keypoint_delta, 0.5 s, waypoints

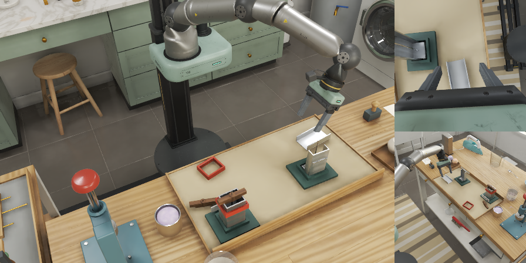R 306 799 887, -39 90 -18, -39 2 92, 80. Base. Camera 898, -4 68 73, 100 6 0

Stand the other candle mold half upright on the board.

R528532509486478475465479465 B500500500
